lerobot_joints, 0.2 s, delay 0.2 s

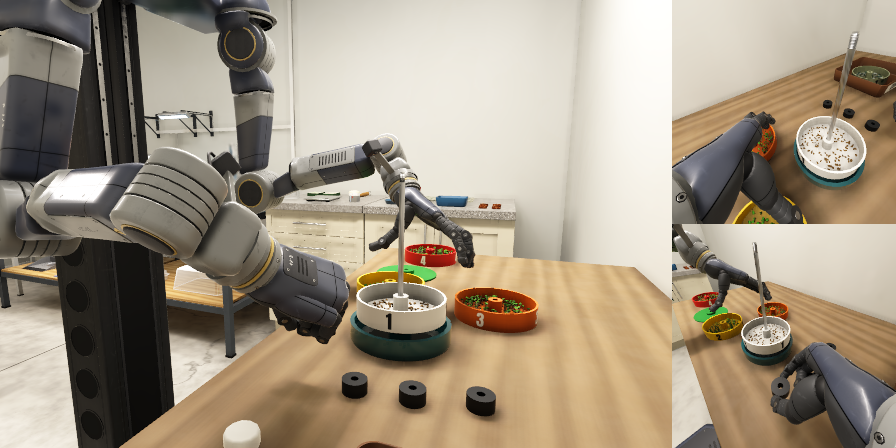R joints 77 9 -63 89 57 -86 -32, 396 -147 74, -30 51 -81, 86 50 0, 14, tips 15 26 124, 15 67 125, 6 44 68, -10 40 60, -21 40 54. L joints 18 6 -14 95 36 -71 -11, 468 103 94, -11 -46 -88, -97 24 0, 96, tips 15 36 106, 21 -130 107, 4 -130 108, -13 -131 104, -31 -125 83. Torso joints 724. Base. Camera 605 -563 268, -38 91 -16, 92 38 -1
{"right_j1.pos": 76.5, "right_j2.pos": 9.3, "right_j3.pos": -62.9, "right_j4.pos": 89.2, "right_j5.pos": 57.4, "right_j6.pos": -85.7, "right_j7.pos": -31.7, "right_grip.pos": 15, "right_thumb_x.pos": 15.0, "right_thumb_y.pos": 26.0, "right_thumb_z.pos": 124.0, "right_index_x.pos": 15.2, "right_index_y.pos": 66.8, "right_index_z.pos": 125.3, "right_middle_x.pos": 6.4, "right_middle_y.pos": 43.6, "right_middle_z.pos": 67.8, "right_ring_x.pos": -9.6, "right_ring_y.pos": 39.9, "right_ring_z.pos": 59.8, "right_little_x.pos": -21.0, "right_little_y.pos": 39.6, "right_little_z.pos": 54.0, "left_j1.pos": 17.7, "left_j2.pos": 6.4, "left_j3.pos": -13.6, "left_j4.pos": 94.9, "left_j5.pos": 36.3, "left_j6.pos": -71.4, "left_j7.pos": -10.5, "left_grip.pos": 100, "left_thumb_x.pos": 14.7, "left_thumb_y.pos": 36.0, "left_thumb_z.pos": 106.0, "left_index_x.pos": 20.7, "left_index_y.pos": -129.9, "left_index_z.pos": 107.2, "left_middle_x.pos": 3.9, "left_middle_y.pos": -130.0, "left_middle_z.pos": 107.9, "left_ring_x.pos": -12.6, "left_ring_y.pos": -131.1, "left_ring_z.pos": 104.4, "left_little_x.pos": -30.8, "left_little_y.pos": -124.8, "left_little_z.pos": 83.2, "t1.pos": 723.5, "forward.pos": 0.0, "left.pos": 0.0, "turn_left.pos": 0.0}

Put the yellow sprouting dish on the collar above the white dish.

{"right_j1.pos": 73.9, "right_j2.pos": 11.7, "right_j3.pos": -63.4, "right_j4.pos": 106.9, "right_j5.pos": 55.6, "right_j6.pos": -87.3, "right_j7.pos": -7.7, "right_grip.pos": 0, "right_thumb_x.pos": 16.0, "right_thumb_y.pos": 34.9, "right_thumb_z.pos": 122.0, "right_index_x.pos": 16.3, "right_index_y.pos": 56.9, "right_index_z.pos": 122.3, "right_middle_x.pos": 6.4, "right_middle_y.pos": 44.6, "right_middle_z.pos": 64.8, "right_ring_x.pos": -10.5, "right_ring_y.pos": 41.5, "right_ring_z.pos": 56.9, "right_little_x.pos": -21.0, "right_little_y.pos": 40.6, "right_little_z.pos": 53.0, "left_j1.pos": 26.4, "left_j2.pos": 8.5, "left_j3.pos": -8.3, "left_j4.pos": 90.8, "left_j5.pos": 45.6, "left_j6.pos": -88.9, "left_j7.pos": -34.3, "left_grip.pos": 100, "left_thumb_x.pos": 14.7, "left_thumb_y.pos": 36.1, "left_thumb_z.pos": 105.9, "left_index_x.pos": 20.7, "left_index_y.pos": -129.9, "left_index_z.pos": 107.3, "left_middle_x.pos": 4.0, "left_middle_y.pos": -129.7, "left_middle_z.pos": 108.7, "left_ring_x.pos": -12.6, "left_ring_y.pos": -130.4, "left_ring_z.pos": 104.0, "left_little_x.pos": -30.1, "left_little_y.pos": -124.6, "left_little_z.pos": 83.9, "t1.pos": 723.1, "forward.pos": -0.1, "left.pos": 0.1, "turn_left.pos": 0.0}
